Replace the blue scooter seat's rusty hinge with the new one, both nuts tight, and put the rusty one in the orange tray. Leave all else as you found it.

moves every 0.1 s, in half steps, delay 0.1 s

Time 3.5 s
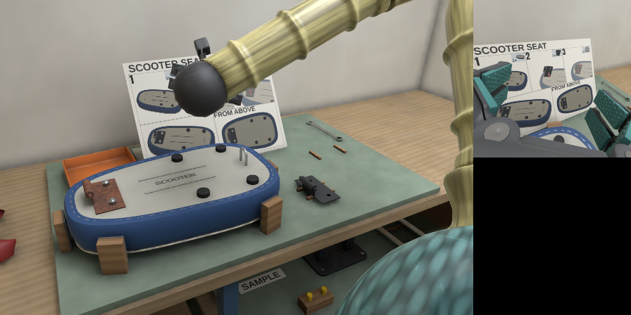C529 R480566447499526597597522495112e589502416

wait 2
R499500498499500503500
R497504499497502505500
R497506499496504508500e492494496
R497508499493506511500e493490492
R497510497492508513500e493490492
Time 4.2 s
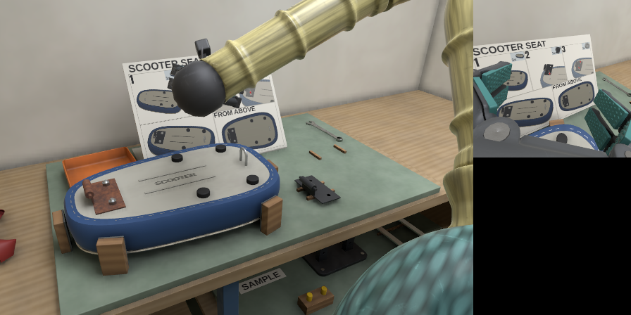C529 R480567446501529596595529491112e588501416

R497514497491508516500e489492493
R496516495489510518500e489490493
R496516493486514522500e487490492
R495520491485516524500e485490488
R495522491484518527500e485488488
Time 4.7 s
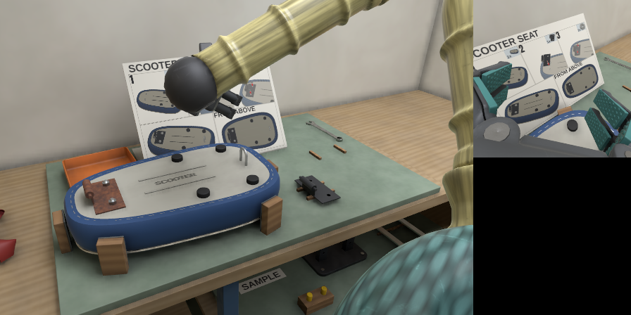C529 R479572445505539592587544477112e584498414

R494522489484522528500e483484487
R494522487484524533500e480484485
R491524484482526534500e482486485
R492522482482530535500e480484484
R491522480483534537500e478484484
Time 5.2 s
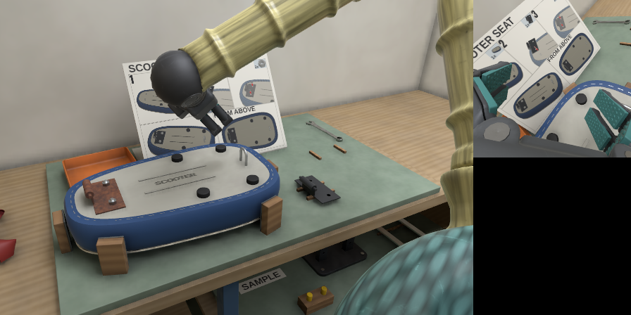C529 R477579442511555583560563451112e579494410

R490522476481536538500e477484482
R489524472481540538500e477484480
R487522473483544537500e477484480
R485520469484546539500e477484480
R482518466484548539500e477484480
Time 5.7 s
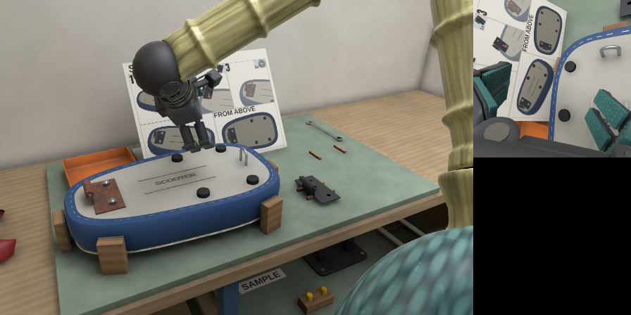C529 R474585435518571568510567427112e572489404

R481516462483550537500e476484479
R478516461485554537500e475486477
R477514461487556536500e475486477
R474510460486556534500e476486479
R472508459485558532500e476486479
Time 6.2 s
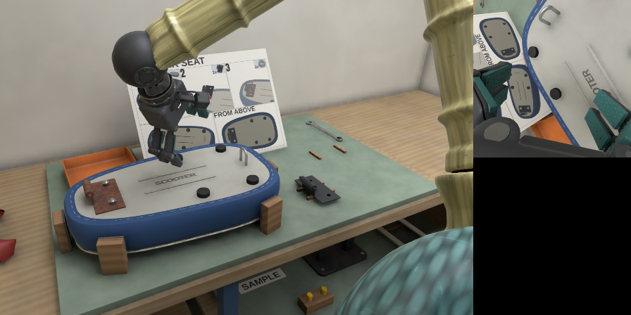C529 R467589424520585548449551431112e564485398

R470506460487560532500e476486479
R469504458487558530500e478488480
R467502458488558527500
R466500461487558525500
R464500461487556523500
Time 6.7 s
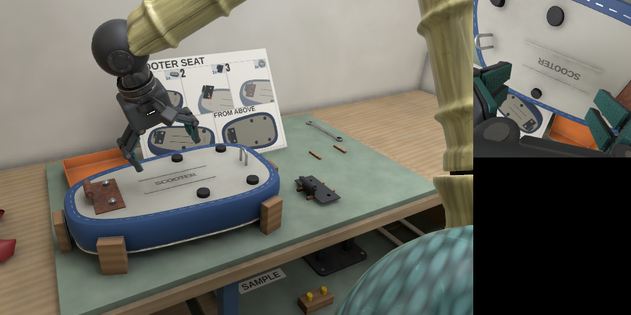C529 R458590413517594528408525469112e557481392

R465498463488554521500
R467496465489552518500
R466494467489550516500
R466494469489548516500
R468492473490544514500e487496487
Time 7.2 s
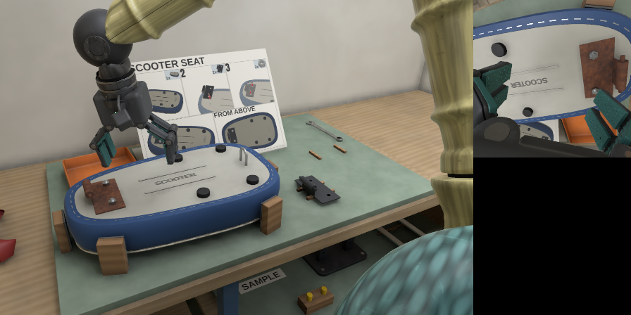C529 R448590404509599512402507517112e551479386

R470492474491540511500e489498491
R473494475491536509500
R474494479492532509500
R477492482494528508500
R480494485494524506500
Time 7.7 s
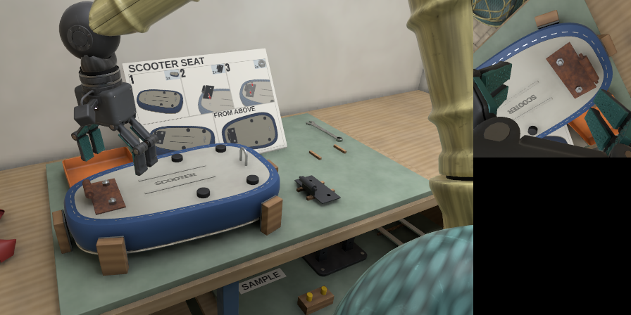C529 R441588398503600504413501549112e548477382

R485496488493518504500e496502501
R489498493495514504500e499502503
R492498496497510503500
hold
hold
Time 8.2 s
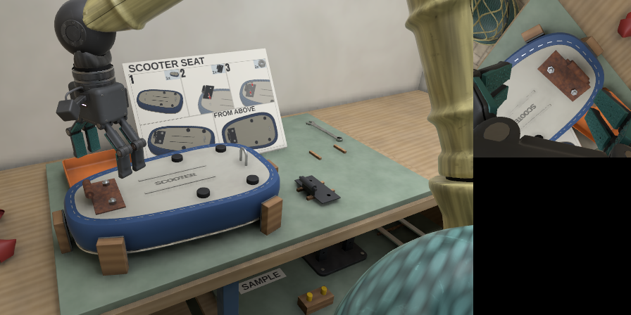C529 R438587396500600500419500559112e547477381

R499500498
hold
hold
R499518490500498500460
R500536481502496499460e485504501
R499542484502498499460
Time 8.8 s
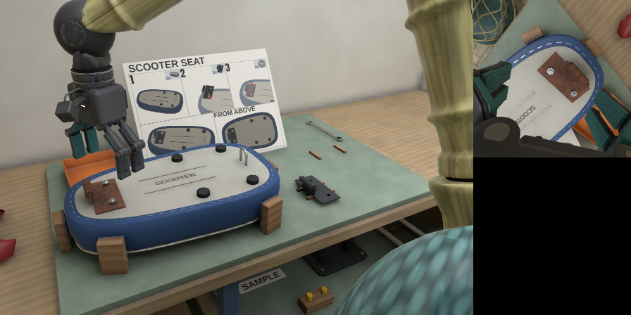C529 R438590395500600500419500558107e545478381

R499540492500500500460
R499536498500500500460
R500534500500498500460
R505538496
R511548494
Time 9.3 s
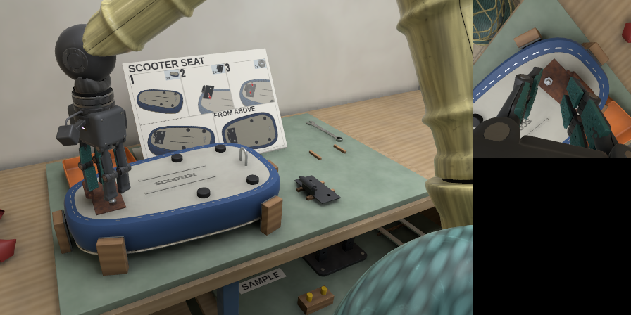C529 R437596394497600501418497558018e542478382

R502534499
R499506498
hold
hold
R498500501
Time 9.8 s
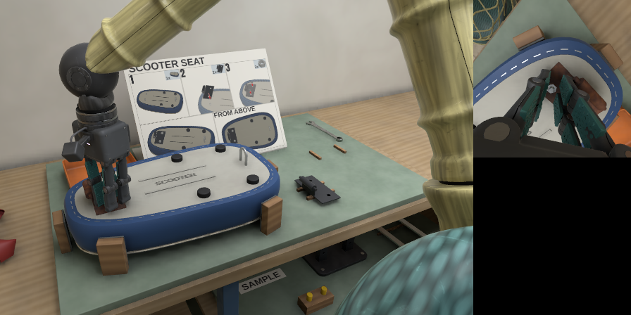C529 R438603393500600500418500557018e539480382

hold
hold
hold
R500500500500500500482
hold
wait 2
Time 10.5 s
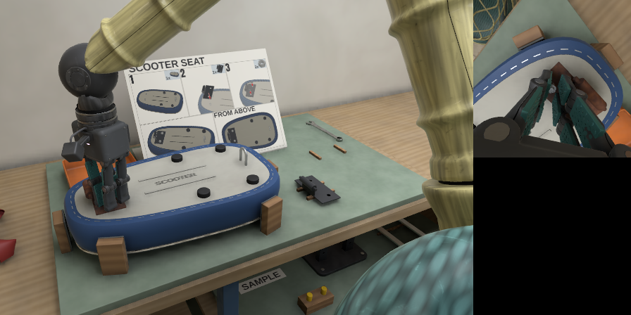C529 R438603393500600500418500557007e539480382

hold
hold
R498498501500476500500e511512526
R500498500500432500500
R500498500501400502500e527542582
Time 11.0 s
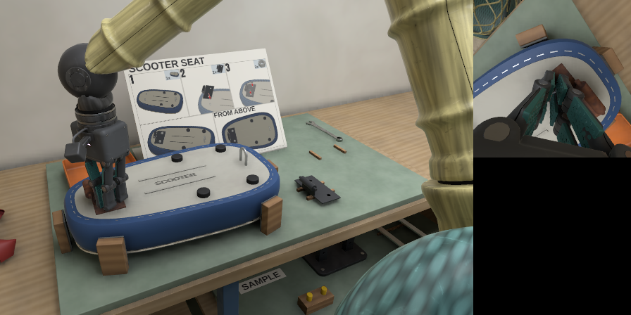C529 R438603393501600500407501536006e541482388

R500498500501390502500
R500498500498390501500e523552583
R500498500500392500500e520556580
R500498500500392500500
R500498500498390501500e514556567
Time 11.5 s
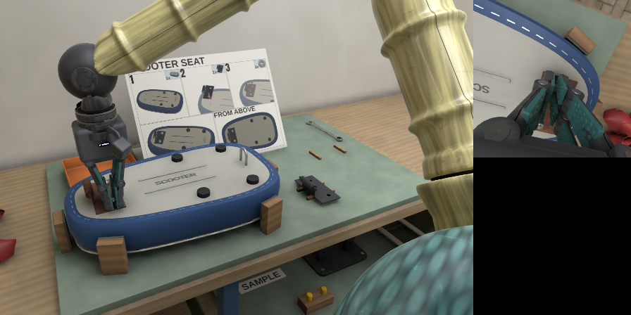C529 R438603393500600501422501437006e547496408

R500498500500390500500e513558563
R500498500500390500500
R500498500500392500500e508554548
R500496500500392500500
R500496500500390500500e505550540
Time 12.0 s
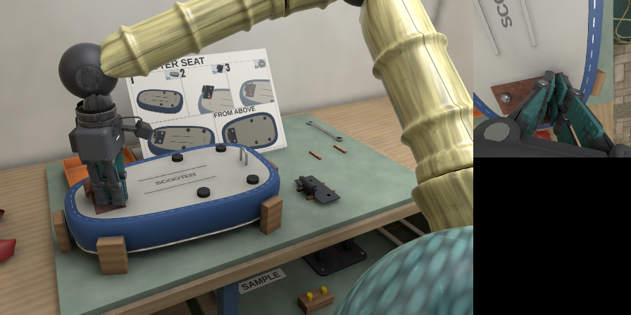C529 R438603393500600500515500401006e550511423

R500496500500390500500
R500496500500392500500e503546535
R502496499500394500500
R502496499500396500500e501542527
R502496499500396500500
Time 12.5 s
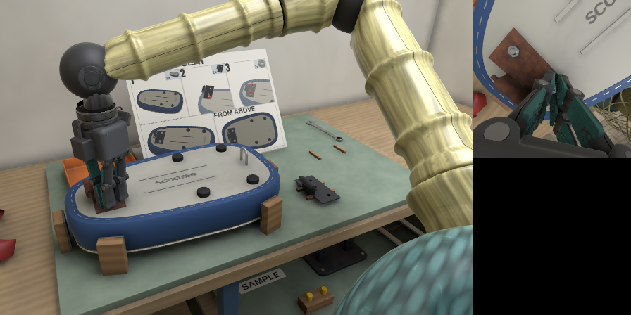C529 R438603393500600500592500462006e551523431

R502496499500396500500e499538523
R502496499500396500500
R502496499500396500500e497536518
R502496499502396499500
R502496499502396499500e497534516
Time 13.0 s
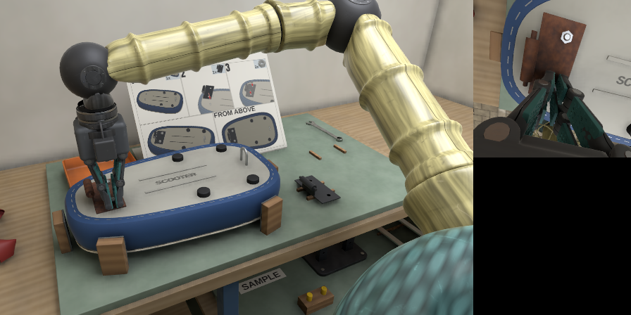C529 R437603393500600500582500557006e550533437

R502496499500396500500
R502496499500402500500e498528513
R502496499500440500500
R502496499500480500500
hold
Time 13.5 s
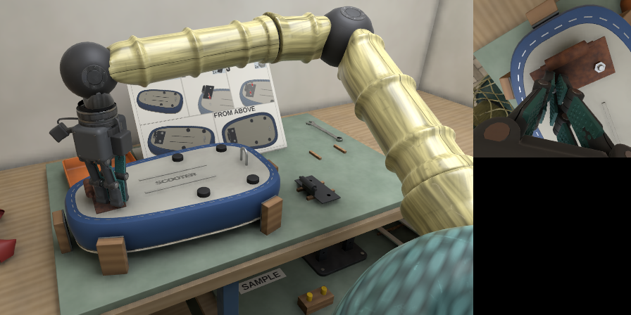C529 R437603393500600500529500596006e550539440

hold
R502488499502518499510
R502482499500538500509
R503484501500566500500e506478492
R504498501500590500500e505476490
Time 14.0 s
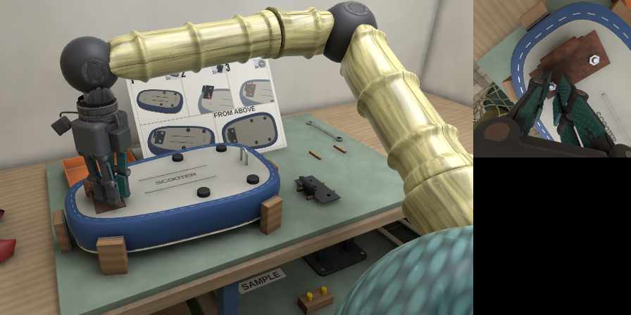C529 R438600393500600500555500584015e551536438

R502502499500602500500
R501498497500606500500e503466482
R499498498498606501500
R498500501498606501500e504464480
R500498500498606501500
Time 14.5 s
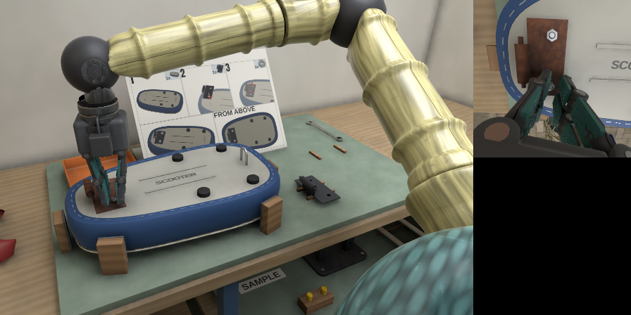C529 R438600394500600500600500499015e552526434

R501498497500606500500e501462477
R499500498499608498500
R500500500497608499500e499460473
R499498498500606500500
R499498498500606500500e500456468
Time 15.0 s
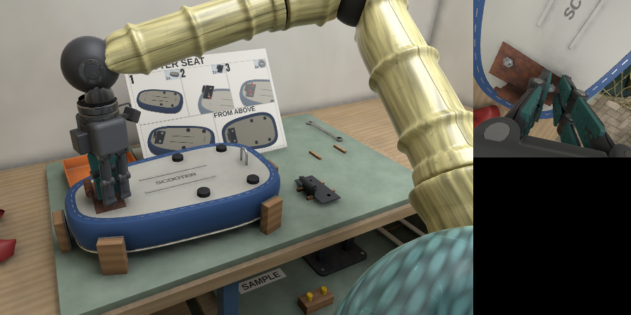C529 R438600394500600500552500414015e552515426

R499498498500606500500
R499500498500608500500e498454463
R499498498500610500500
R499498498500610500500e494448451
R500498500500612500500
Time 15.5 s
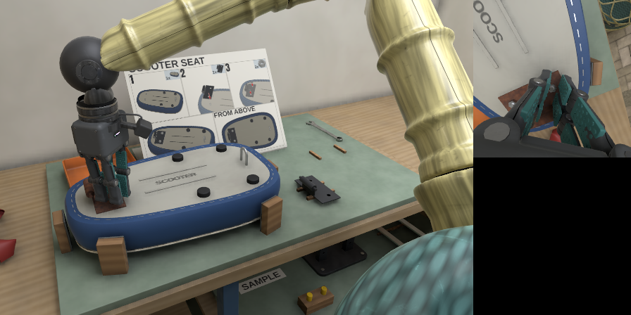C529 R438600393500600500452500412015e550501415

R500500500498614501500e491448442
R499500498498614501500
R499500498500616500500e485446429
R499498498500618500500
R499498498499616498500e476448415
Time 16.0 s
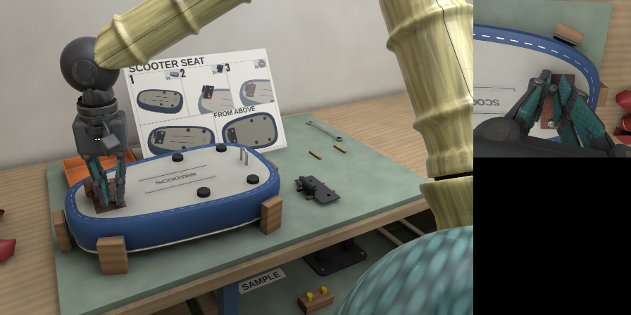C529 R438600393500600500400500504015e546486396

R497498497499616498500
R495504497500600500500e470464422
R497510499500568500500
R501514502500536500500
R501508502500514500500
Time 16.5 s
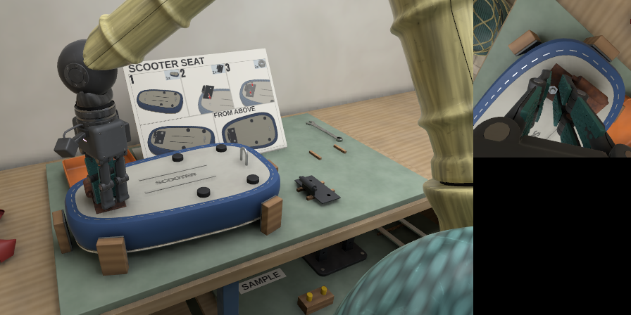C529 R438602394500600500431500572015e538478379

hold
hold
hold
R499498498500500500485
hold
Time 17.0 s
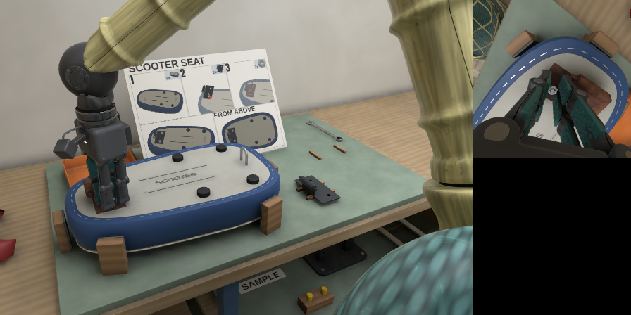C529 R438602393500600500432500573014e538478378

hold
hold
R499498498500472500500
R499498498500426500500e523526564
R499498498501396502500
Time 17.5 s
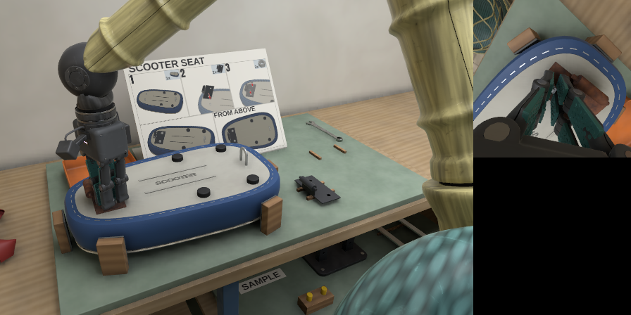C529 R438602393501600501416500554008e540481384

R499498498499386503500e532548595
R499498498500384500500e528556596
R500498500500386500500
R500498500498386501500e520558578
R500498500498386501500e516560575
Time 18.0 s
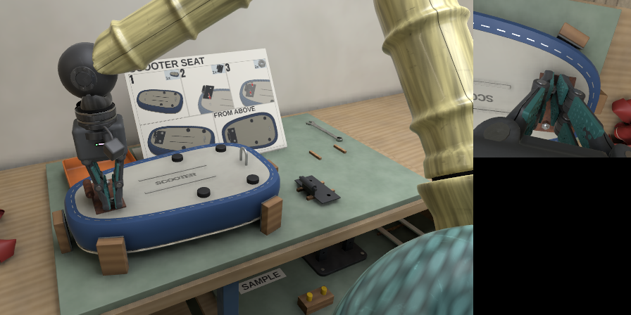C529 R438602393500600501413501450008e547494406

R500498500500386500500e514560567
R500498500500386500500
R500498500500386500500e507556552
R498496501500390500500
R498496501500392500500e504550543
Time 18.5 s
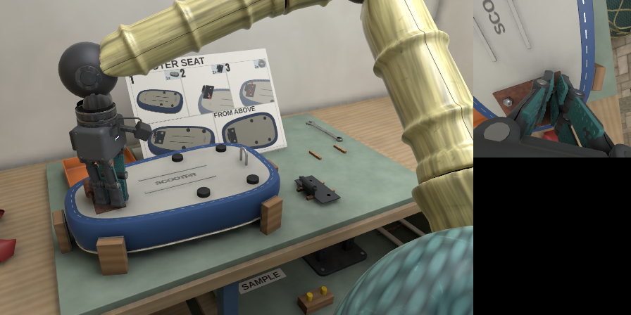C529 R438602393501600500503500400008e550509421

R500496500501392502500
R500496500501392502500e504548537
R500496500500390500500
R499496498500392500500e499544528
R499496498500394500500
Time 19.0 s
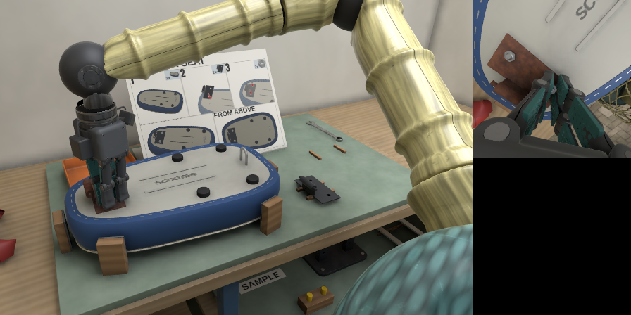C529 R438602393500600500588500452008e550522431

R499496498500396500500e499540523
R499496498501396502500
R499496498501396502500e498536520
R499496498500396500500
R499496498500396500500e497534516
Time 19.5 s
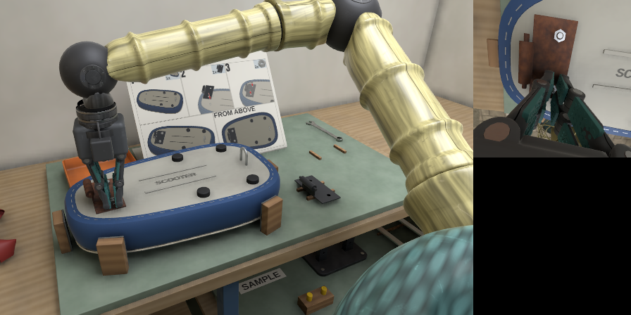C529 R437602393500600500588500548008e550532436

R499496498500398500500
R499496498500396500500e497534516
R499496498500416500500
R499496498500458500500
hold
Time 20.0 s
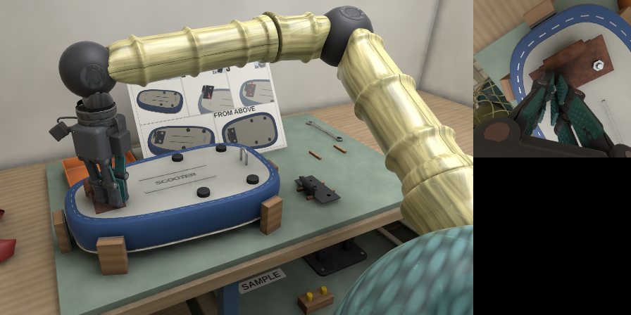C529 R437602393500600500529500596008e549539440

hold
R499488498500516500510
R499482498500538500507
R502482499500566500500e508478491
R504496501498590501500e510478492
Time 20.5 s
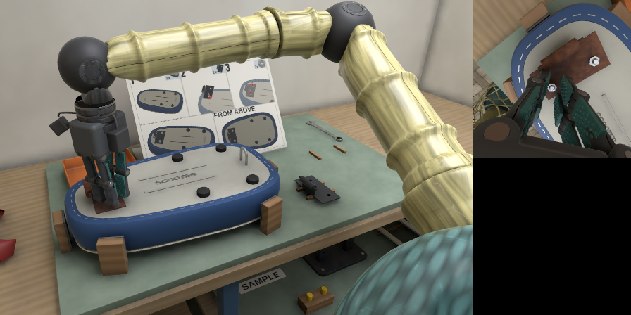C529 R437600393500600500555500584015e550536438

R503502503498602501500
R502500499500604500500e505466484
R501498497500606500500
R500500500500608500500e504466482
R500498500498606501500
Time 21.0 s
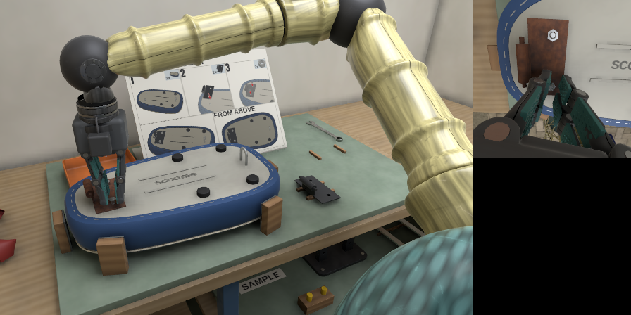C529 R438600394500600500600500499015e551527434

R499500498498606501500e503462478
R499498498500606500500
R500498500499606498500e499460473
R499498498498606501500
R500500500500606500500e501458470
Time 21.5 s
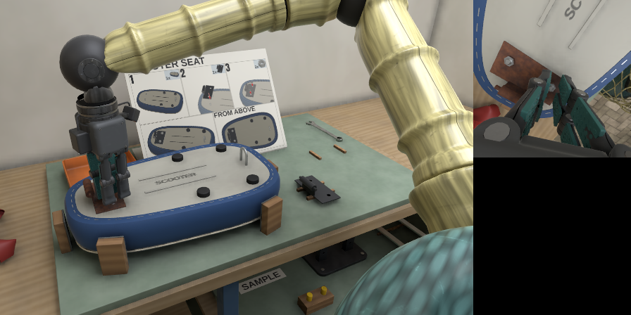C529 R438600394500600500552500415015e552515426

R502498499500608500500
R499498498500608500500e498454463
R499498498500610500500
R500500500498612501500e494448451
R499498498498612501500e494450449
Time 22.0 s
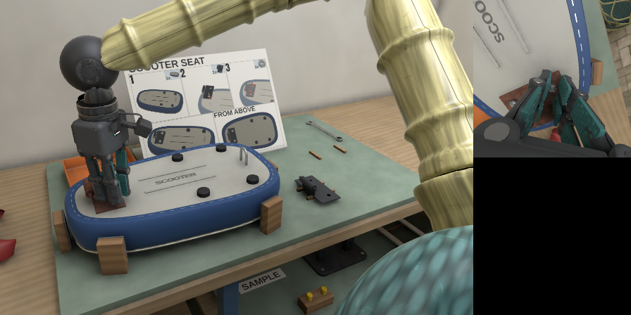C529 R438600394500600500452500412015e551502415

R501498497500612500500
R500500500499614498500e487444435
R499498498500616500500
R500500500500618500500e483448423
R499498498500616500500
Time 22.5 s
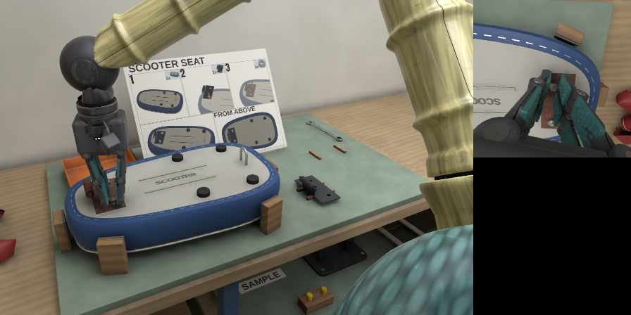C529 R438600394500600500400500503015e546487396

R497500497498616501500e471452415
R495502497500600500500
R497510499500568500500e476478447
R500514500500536500500
R501508502500514500500
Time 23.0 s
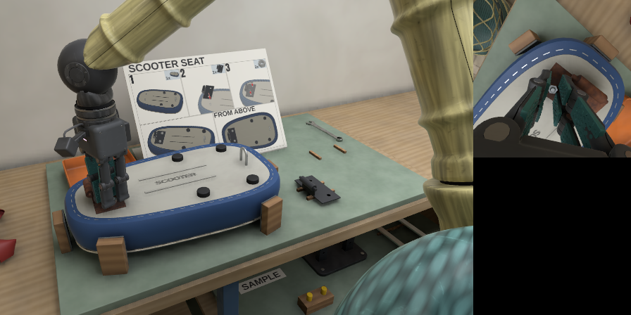C529 R438602394500600500431500572015e539479380

R500500500
hold
hold
R500500500500500500485
hold
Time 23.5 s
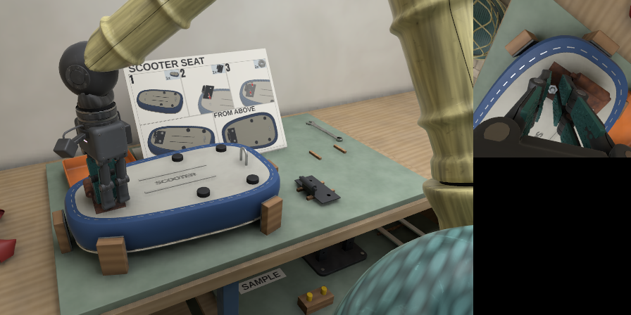C529 R438602394500600500432500573010e539478379

hold
hold
R501498497500472500500
R501498497500426500500e523526562
R500498500500396500500
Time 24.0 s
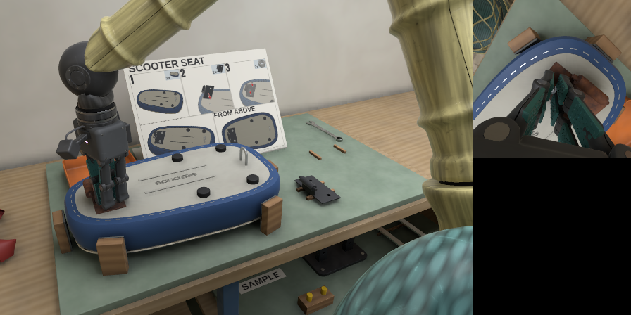C529 R438602393500600501415500553008e541481385

R500498500500386500500e529550594
R500498500500386500500
R500498500498386501500e524558585
R500498500498386501500
R498496501498386501500e518560572
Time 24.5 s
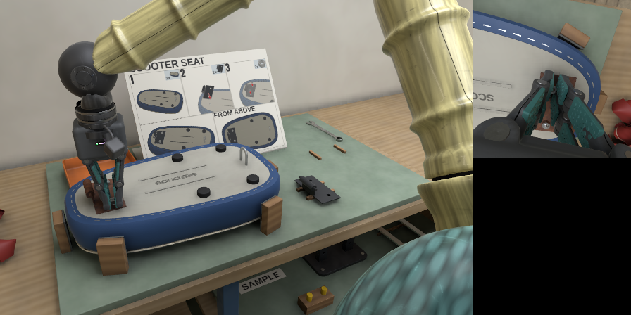C529 R438602393500600501414501450008e547495407

R498496501500386500500
R500496500500386500500e511558559
R500496500500388500500
R500496500500390500500e508552548
R500496500500392500500
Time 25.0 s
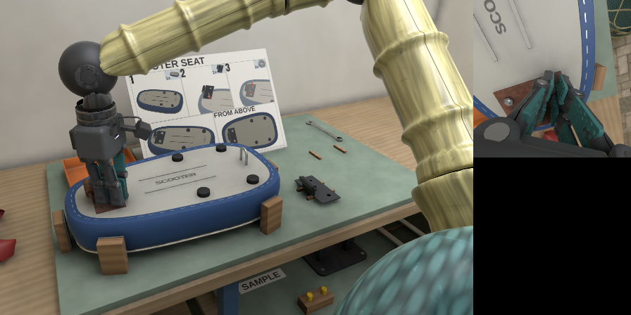C529 R438602393500600501504501400008e550510422

R500496500500392500500e504548539
R500496500500392500500
R500496500500392500500e502544531
R500496500501392502500
R500496500500394500500e500540525
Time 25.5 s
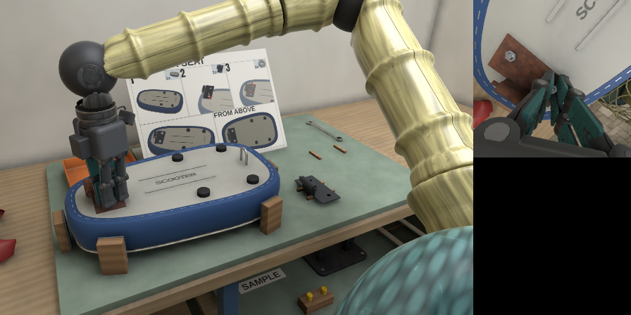C529 R437602393500600500588500452008e551522431

R500496500502396499500
R500496500501396502500e499538522
R500496500501396502500
R500496500502396499500e496536518
R500496500502396499500
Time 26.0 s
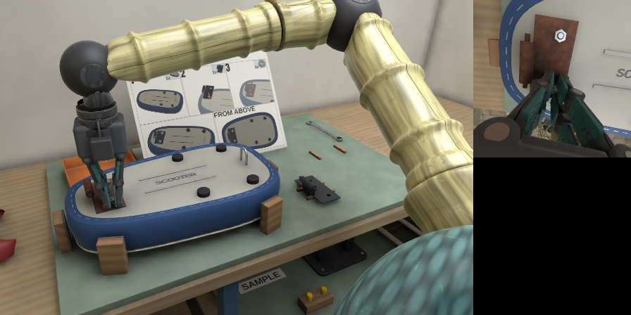C529 R437602393500600500588500548008e550533437

R500496500500396500500e496532514
R500496500500398500500
R500496500500418500500e497524509
R500496500501458502500
hold
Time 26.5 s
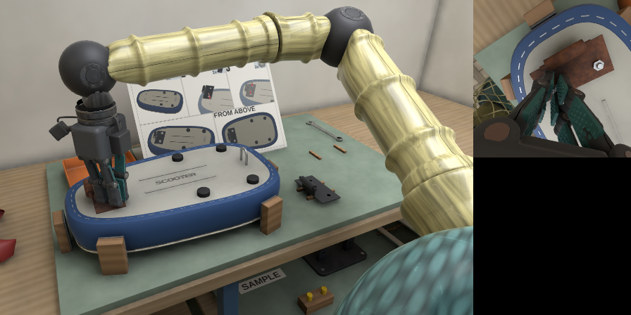C529 R437602393500600500529500596008e549540440

hold
R500488500502516499510
R500482500500538500507
R503482501500566500500e505474490
R504494499500590500500e507472489
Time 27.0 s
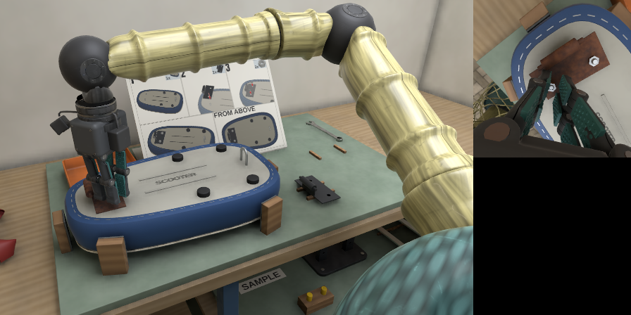C529 R438599394500600500554500584015e550536439

R502502499500602500500
R502500499500606500500e505466484
R501498497500608500500
R500500500498608501500e504466482
R499498498498606501500
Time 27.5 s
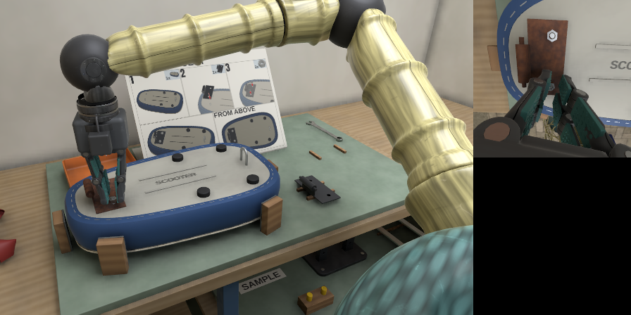C529 R438600394500600500599500489015e552527434

R499498498500606500500e501462478
R499498498500606500500
R500500500498606501500e502460474
R500500500498606501500
R500500500500606500500e500458468
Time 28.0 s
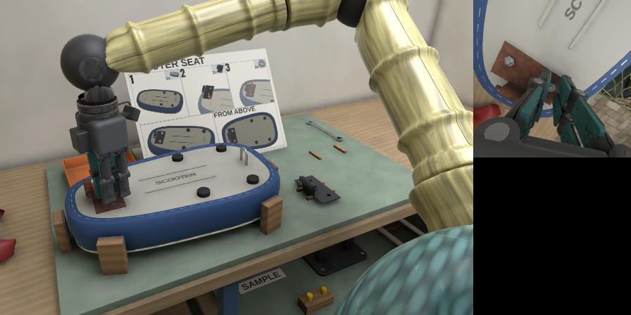C529 R438600394500600500552500415015e552515427

R499498498499606498500
R499498498498608501500e497454461
R500498500500610500500e497452459
R502498499500612500500
R499498498500612500500e493446448
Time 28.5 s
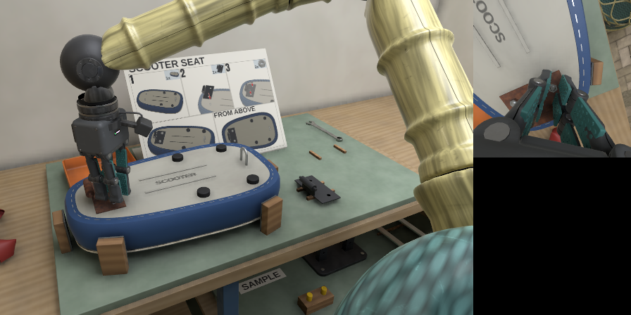C529 R438600394500600500452500412015e551502415

R499498498500612500500
R500500500498614501500e487446437
R499500498498616501500e486448433
R499500498500618500500
R497498499500618500500e477448417
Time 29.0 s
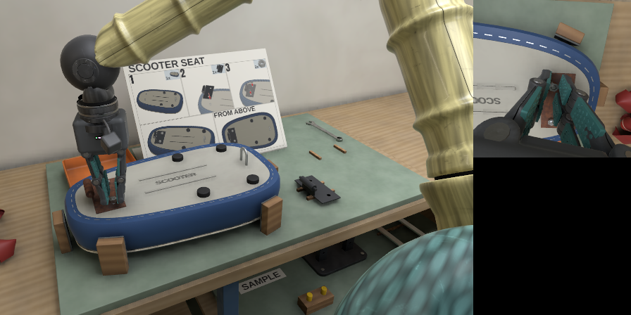C529 R438600394500600500400500503015e546487397

R497498497500616500500
R497504499498598501500e472464423
R497510499500568500500
R500512500500538500500
R500506500500514500500
